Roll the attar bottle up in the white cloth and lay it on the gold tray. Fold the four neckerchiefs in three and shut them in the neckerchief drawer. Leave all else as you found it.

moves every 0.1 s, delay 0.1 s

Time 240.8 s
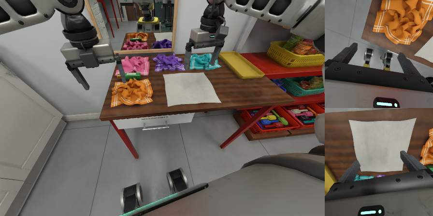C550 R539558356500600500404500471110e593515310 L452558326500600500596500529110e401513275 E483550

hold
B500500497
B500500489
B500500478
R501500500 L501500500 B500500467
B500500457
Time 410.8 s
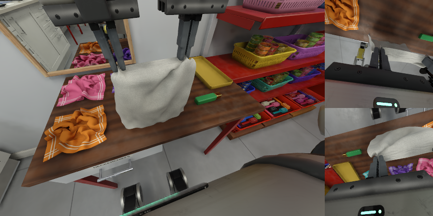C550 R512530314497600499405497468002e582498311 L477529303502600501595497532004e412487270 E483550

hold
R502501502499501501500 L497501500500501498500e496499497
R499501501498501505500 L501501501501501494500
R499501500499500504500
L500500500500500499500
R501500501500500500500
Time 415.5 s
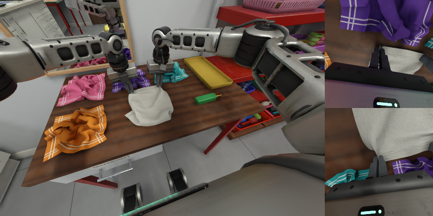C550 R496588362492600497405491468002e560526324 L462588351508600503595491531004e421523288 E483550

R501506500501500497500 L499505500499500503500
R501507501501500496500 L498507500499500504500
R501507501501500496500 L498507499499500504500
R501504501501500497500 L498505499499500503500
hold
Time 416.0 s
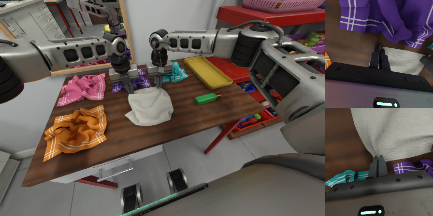C550 R496591362497600499405497468002e558527324 L462590351503600502595496531004e424524289 E483550

L498504499499500501500
hold
R502502501500500499510 L498504499499500501510
R503502501500500499507 L497504499499500501507
R504503501500500500505 L497502499500500500504
R504503501 L496502498
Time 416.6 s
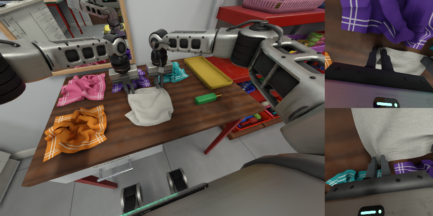C550 R496591362498600499405497468009e558527324 L461590351503600501595497532011e424524288 E483550

R505503502500500500513 L495502498500500501511
R504503502 L496501499
R505503502500500500508 L496501499500500500508
R505503502 L496501499
R505503501500500500507 L497501499500501500507
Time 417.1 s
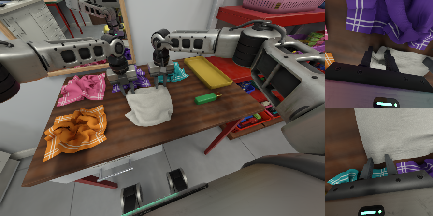C550 R498590363497600500405497468031e560526324 L459590350502600501595497532032e421523288 E483550

R504503501 L497502499
R505503501499500500507 L496502499500500500507
R505503502 L495501499
R505503502500501500508 L495502499500500500507
R505503502 L496501499
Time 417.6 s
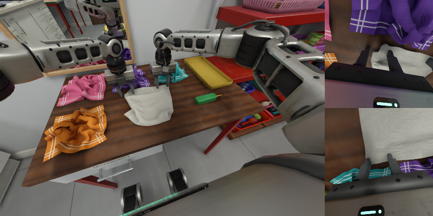C550 R500590364498600499405497468045e561526324 L457591349502600501595497531046e420523287 E483550

R505503502500500500507 L496501498499500500507
R505503502 L495501498
R505503501 L496501499
R504503501
L498501500
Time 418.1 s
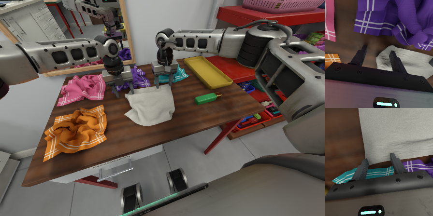C550 R502590364498600500405498468059e562526324 L455591348503600501595497531061e418523286 E483550

hold
hold
R503492500 L500490499500500501500
R503481499500501499500 L500479497500500502500
R502473497501500499500 L501473497500500502500
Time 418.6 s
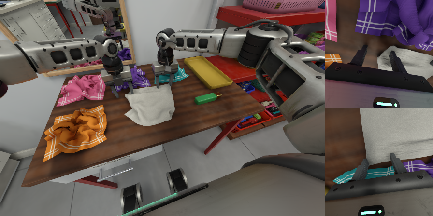C550 R503590364498600499405498468059e563526323 L454589348502600500595498531060e418523286 E483550

R501475497500500498500 L500476497499500502500
R501485499 L500485499e502489499
R500494500
L501499500
hold
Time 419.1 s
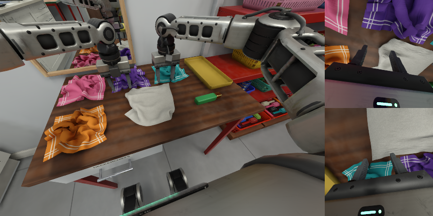C550 R504580363500600500405500469059e563521323 L454580347500600500595500531060e418517285 E483550

L500500500500501500500
R500501500501504500500 L501501500500505500500
R501501500501509500497 L502501499500509500497
R501500500500513500500 L503501499500512500500
R501500500500514500500 L503500499500513500500
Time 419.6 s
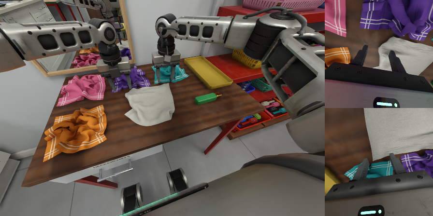C550 R504580363500600500402500479056e564521323 L455580347500600500598500520057e418517286 E483550

R501501500500514500500 L504500499500514500500
R502501500500515500497 L505500499500515500496
R502501499500516500500 L505501499500516500500
R502500499500517500500 L504501499500517500500
R502500499500517500500 L504501499500518500500
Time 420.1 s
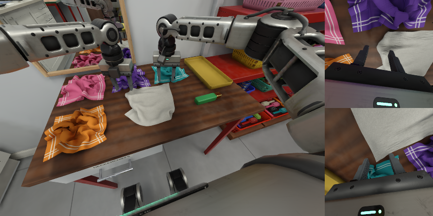C550 R505580363500600500400500505053e565521323 L457580346500600500600500495053e418518286 E483550

R501500500500518500497 L504501499500518500497e502499501
R501501500500518500500 L504501499500518500500e502499501
R501501500500518500500 L504500499500518500500e502499501
R502501499500518500500 L504501499500518500500
R502501500500518500500 L503501499500518500500
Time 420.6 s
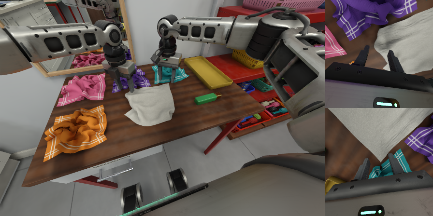C550 R506581363500600500409500541050e565521323 L460581346500600500591500459050e419518286 E483550

R502501500500518500500 L502501499500518500500
R502501500500518500497 L502501499500517500497
R502502500500517501500 L502501498500517500497
R501502501500517501500 L501502498500517500500
R501503500500517500500 L500503499500517500500
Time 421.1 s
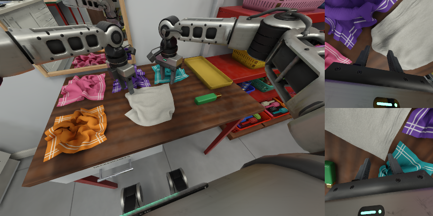C550 R507582363500600500424500566047e566521323 L461581345500600500575500434047e419519286 E483550

R501505500500518500500e500499500 L500503500500518500500
R501507500500518500500e500500500 L500504499500518500500e500499500
R501507501500518500500e500501500 L500505499500518500500
R501508500500517500500e500501500 L500506499500517500500
R501508500500516500500 L500506500500516500500
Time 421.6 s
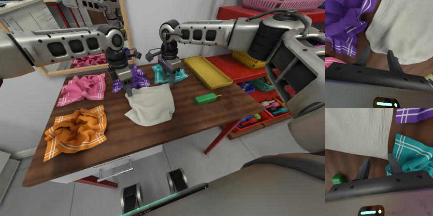C550 R507584363500600500450500587047e566522323 L461583344500600500550500413047e419520286 E483550

R501507500500514500500 L501505500500514500500
R501506501500512500500 L501504500500512500500
R501504500500507500500 L500503499500507500500
R500501500
hold
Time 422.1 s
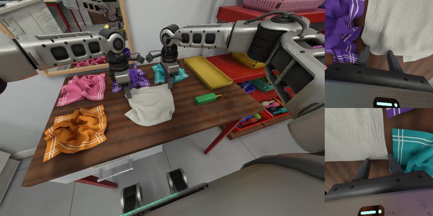C550 R507587363500600500469500595047e567522323 L461585344500600500531500405047e419522286 E483550

hold
R499502499 L500503500
R498505498 L501507500
R498508497 L501510500
R498508497 L501510499
R499507497 L500509499
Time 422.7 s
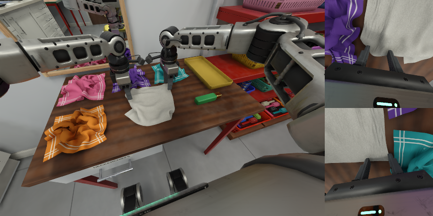C550 R507589362500600500468500595047e566523323 L461588344500600500531500405047e419523287 E483550

R499506498 L500508499
hold
R500503499
hold
hold
R500503499500500500494 L500502500499500500495
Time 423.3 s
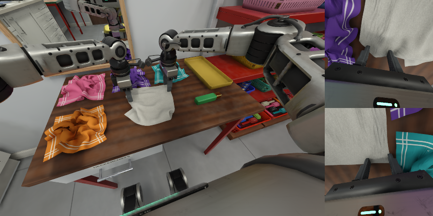C550 R506591362500600500468500595047e566524323 L461590344500600500532500405047e418525287 E483550

hold
R500503500
hold
hold
R500503500500500500496 L500502500500500500495
hold
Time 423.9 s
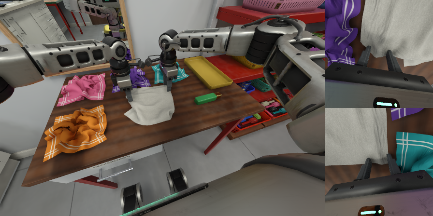C550 R506591362500600500468500595038e566524323 L461590344500600500532500405038e419525287 E483550

hold
R500503500500501500494 L500502500500500500495
hold
hold
R500503501500500500496 L500502500500500500495
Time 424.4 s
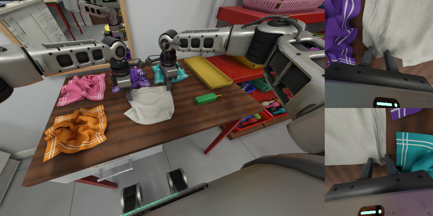C550 R506591362500600500469500595032e566524323 L461590344500600500532500405033e419525287 E483550

hold
hold
R501503500500500500495 L500502500499500500495
hold
hold
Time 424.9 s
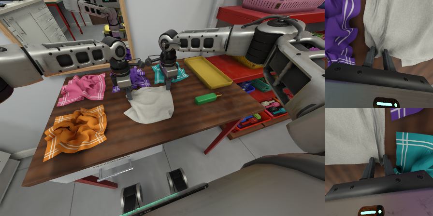C550 R506591362500600500469500595023e566524323 L461590344500600500532500405023e419525287 E483550

hold
R500503500499500500495 L500502500500500500495
hold
hold
hold
R501503500500500500495 L500502500500500501495
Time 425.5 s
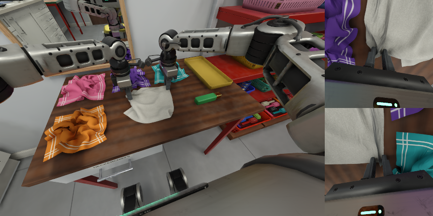C550 R506591362500600500469500595018e566524323 L461590344500600500532500405018e419525287 E483550

hold
hold
hold
R501503500500500499496 L500502500500500500495
hold
R500503501
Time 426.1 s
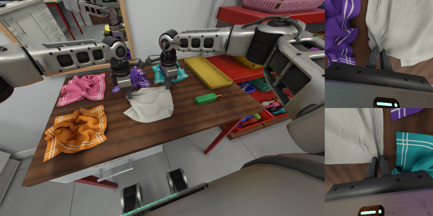C550 R506591362500600500468500595009e566524323 L461590344500600500532500405011e419525287 E483550

hold
R501503500500500500497 L500502500499500500496
R501503500
R501503500499500500504
hold
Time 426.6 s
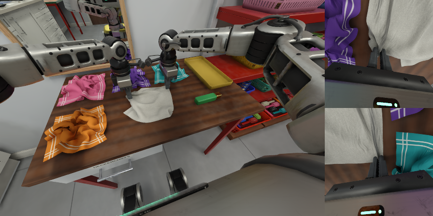C550 R506591362500600501468499595003e566524323 L461590344500600500532500405009e419525287 E483550

R501503500500500500495
hold
hold
hold
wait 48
R502490494 L501489495
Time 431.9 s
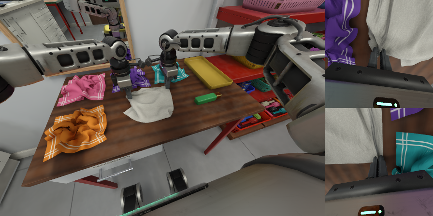C550 R506591362500600501468499595002e566524323 L461590344500600500532500405009e419525287 E483550

R503476487 L503476490
R504464483 L504466486e490478493
R504462481 L504464484e491476493
R504464480 L504464483500500500500
R505466480 L505466482
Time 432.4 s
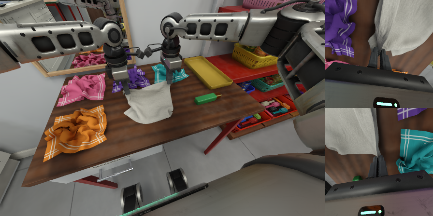C550 R508576354500600501468499595002e572518321 L463576338500600500532500405008e415517284 E483550

R505468479 L505468481
R505468477 L505469480
R505469476 L505469478
R505470476 L506469477e495481491
R506471476 L507470476e497480491
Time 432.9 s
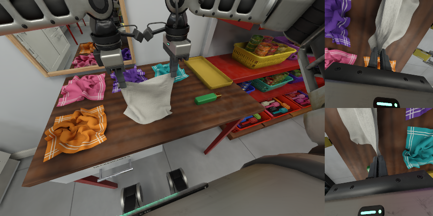C550 R511557341500600501468499595002e579509317 L466557325500600500532500405008e411506279 E483550

R507470475 L507471476
R507470473e509483490 L507471474
R508470472e510485490 L508470472
R509471470e510487490 L509470470
R509472470 L510471470
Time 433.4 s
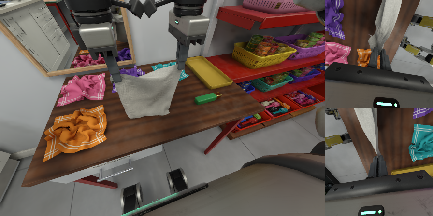C550 R515543328500600501468499595002e583503313 L470543313500600500532500405008e409498275 E483550

R508474472 L508475473
R507479477 L507479478
R505488487 L504488487
hold
hold
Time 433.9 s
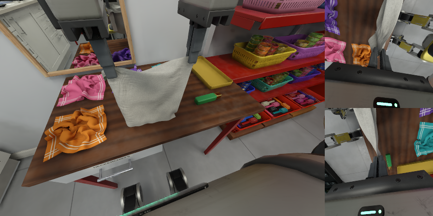C550 R518532316500600500468500595002e587498308 L473532302500600500532500405008e409491271 E483550

hold
hold
hold
hold
hold
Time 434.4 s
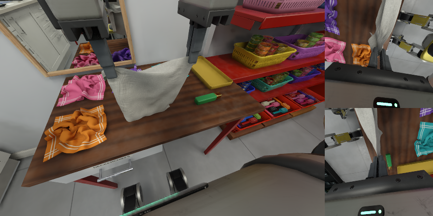C550 R518532317500600500468500595002e587498309 L473532302500600500532500405008e409491271 E483550

hold
hold
hold
hold
hold
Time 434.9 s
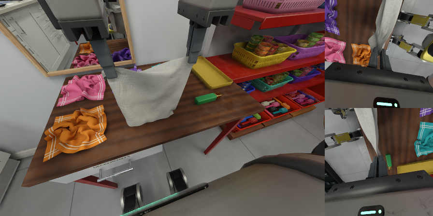C550 R518532317500600500468500595002e587498309 L473532302500600500532500405008e409491271 E483550

hold
hold
hold
hold
hold
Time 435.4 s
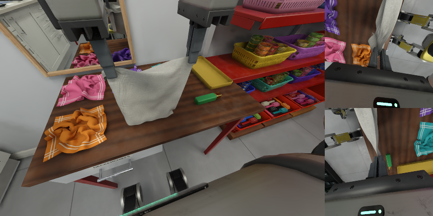C550 R518532317500600500468500595002e587498309 L473532302500600500532500405008e409491271 E483550

hold
hold
hold
hold
hold
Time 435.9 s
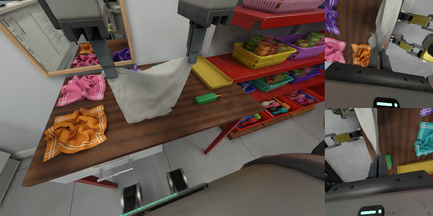C550 R518532317500600500468500595002e587498309 L473532302500600500532500405008e409491271 E483550

hold
hold
hold
hold
hold
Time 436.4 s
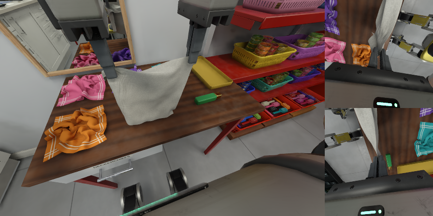C550 R518532317500600500468500595002e587498309 L473532302500600500532500405008e409491271 E483550

hold
hold
hold
hold
hold
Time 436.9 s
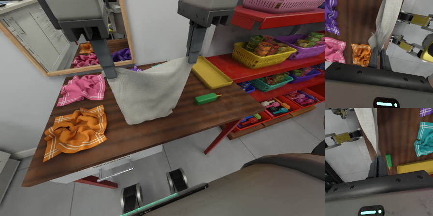C550 R518532317500600500468500595002e587498309 L473532302500600500532500405008e409491271 E483550

hold
hold
hold
hold
hold
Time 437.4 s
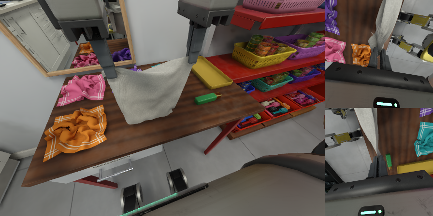C550 R518532317500600500468500595002e587498309 L473532302500600500532500405008e409491271 E483550

hold
R497499512502500501500 L495499511502500501500
R494498524504500501500 L490497522504500501500
R491497532505500501500 L487497530505500501500e502499501
R491496535505500502500 L486497534505500502500e503499501
R490496537506500502500 L486496536506500502500
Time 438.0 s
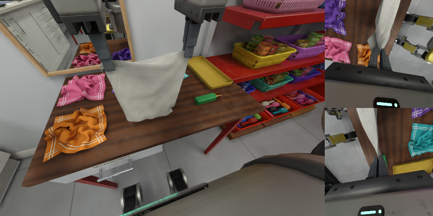C550 R516532325499600504468495595002e584498310 L470531309499600504532505405008e409492272 E483550

R490498538507500502500 L486497537506500502500
R488499538507500502500e488498505 L486499537507500502500
R488500539507500503500e487498505 L487500538507500503500
R487501541507500503500e485500506 L486502540507500503500
R486503542507500502500 L486503542507500502500
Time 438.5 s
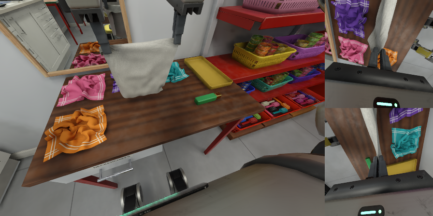C550 R509531347494598516469483593002e576498314 L462531331494598517531518407008e414494275 E483550

R487505539507500502500 L487505539507500502500
R489506533506500502500 L489506533506500502500
R493509521504501502500 L493509521504500501500
R497513509503501501500 L497513509
R501522497 L501522497e492505498
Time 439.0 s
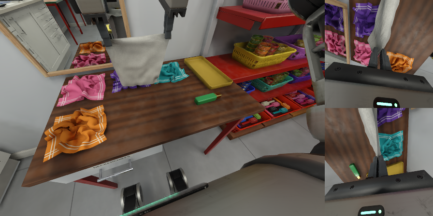C550 R504534363491597525470474592002e570500317 L456534347492596525530526408008e417497279 E483550

R504530489 L504530488
R506532483499500500500 L505531483
R507529481498500499500 L506529481499500500500
R507526479497500499500 L507526479497500499500
R508525477495500498500 L508525476495500498500
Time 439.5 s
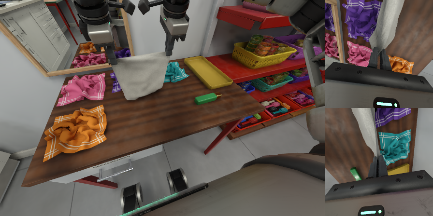C550 R506549356492597525470474592002e578507317 L459549341492596525530526408008e410502278 E483550

R509523474494500498500 L509523474494500498500
R509523473494500498500e511505497 L509523474494500498500
R509524474494500498500 L508523474494500498500
R508524475494500498500 L508524474494500498500e495507499
R508524475494500498500 L508524475494500498500e496508500
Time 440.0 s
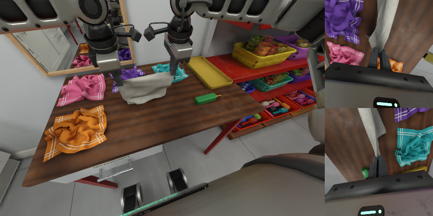C550 R511562343495599515469485594002e583511315 L463562327495599515531516406008e406507277 E483550

R508524475494500498500 L508524476494500498500e497509501
R508524476494500498500 L508524476493500498500
R509525476494500498500 L508524476493500498500
R508524476494500498500 L508524475494500498500
R508523476495500498500 L508524475496500499500
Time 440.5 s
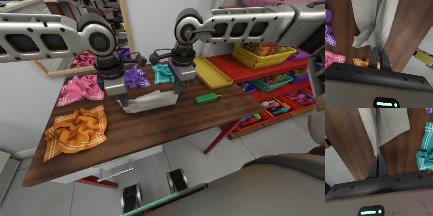C550 R515574331498600505469494595002e586515315 L467573315498600505532505405008e405512278 E483550

R508524476497500499500 L508524475497500499500
R509524475 L509524475
R509523475 L508523476
R508520478 L507520478e502506502
R504512487e504502498 L505512486
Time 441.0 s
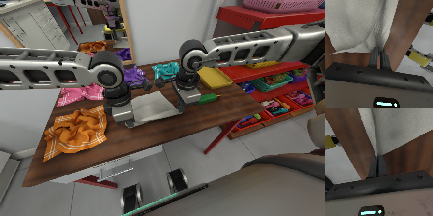C550 R519586318500600501469499595002e591521313 L471586302500600500532500405008e404518278 E483550

R501504495
L500500500
hold
hold
R500500501499500500500
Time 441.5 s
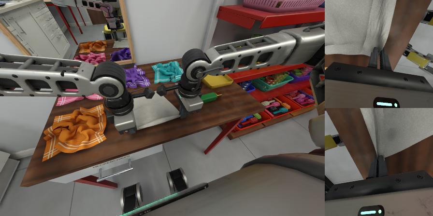C550 R520589314500600501469499595002e591520313 L472588298500600500532500405008e405518279 E483550

hold
hold
hold
R500500500500500500513 L500500500500500500511
hold
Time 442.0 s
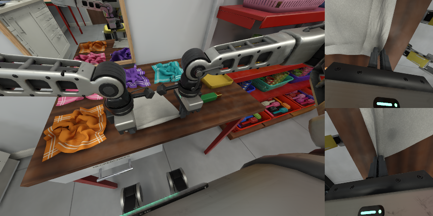C550 R520589314500600500469500595002e591520313 L472588298500600500532500405008e405518279 E483550

R500501500
hold
R500501500500500500505 L500500500500500500505
R501500499
R501500498 L500500499
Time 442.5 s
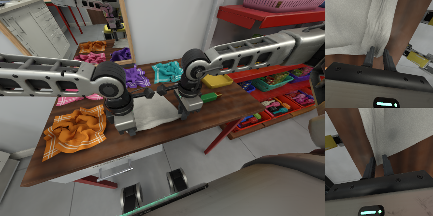C550 R520589314500600500469500595020e591521313 L472588298500600500532500405024e405518279 E483550

R502500494 L501500494
R504500488 L503500488
R506500484 L503500483
R507500483500500500503 L503500482
R507496488 L501497485
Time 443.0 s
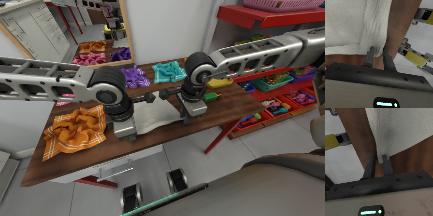C550 R522589309499600500469500595020e593521312 L473588293500600500531500405024e405518279 E483550

R507490495500500499514 L499492489500500500506
R509479503 L496482493
R513467509500500500505 L494472495e494482492
R517471514 L492472497500499500500
R520485518500500500504 L489479498499497500500
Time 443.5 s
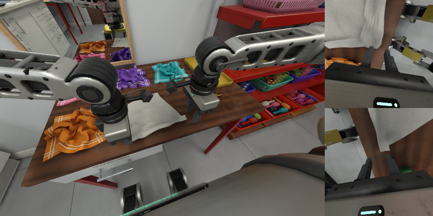C550 R528579309500600500469499595039e599519307 L472580288500600501532501405030e402514276 E483550

R522496524 L484486500499493500500
R524497531 L480488503500488500500
R525498535 L478490504500485500500
R525499536500500500505 L478492505500484500500
R523499533 L480493505500485500500
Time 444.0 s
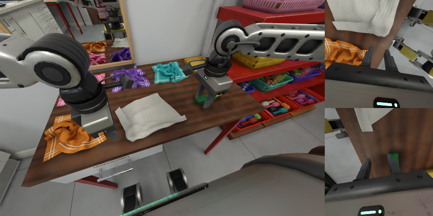C550 R541576326499600500469500595048e608520298 L461573289500600500552500414030e393510267 E483550

R519499528 L482494505500487501500
R512500518 L488496503500492501500
R505500507
R501500501
hold
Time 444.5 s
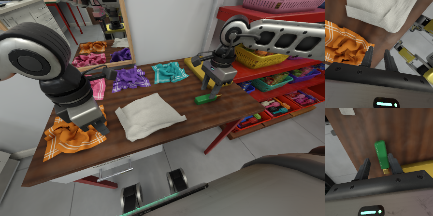C550 R547576334499600500469500595048e609521297 L456571291500600500562500422030e390510263 E483550

R500500500500500499497 L500501500500500500503
R493500500 L503501501501497500500
R484501501500500500494e491494510 L506502503502493500503
R477501501 L508502505503490501500
R473500502500500500495 L510503506503488501504
